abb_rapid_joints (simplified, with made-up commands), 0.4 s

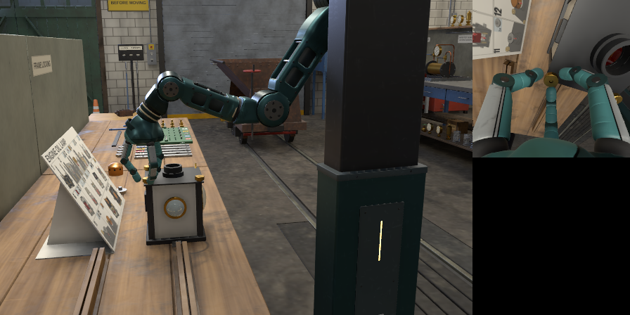R joints -88 27 85 -9 -73 -167, 117 508 187, 0 0 -100, -27 -96 0, 30, tips 0 -23 153, 20 12 152, -20 12 153. Torso joints 827. Base. Camera -1081 607 517, 94 -27 -23, -28 -96 -1
MoveAbsJ [-87.7,26.8,85.3,-9.1,-73.1,-167.0], v10, fine, tool0;
g_MoveTo 29.9;
Set_thumb [0.0,-23.0,152.5];
Set_index [20.1,11.6,152.4];
Set_middle [-20.4,11.8,152.8];
Set_torso [826.9];
Set_base [0.0,0.0,0.0];

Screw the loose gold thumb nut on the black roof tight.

MoveAbsJ [-89.0,27.3,84.3,-14.8,-74.3,-158.4], v60, fine, tool0;
g_MoveTo 6.5;
Set_thumb [0.0,-13.5,149.6];
Set_index [8.7,5.2,147.8];
Set_middle [-7.9,4.4,147.9];
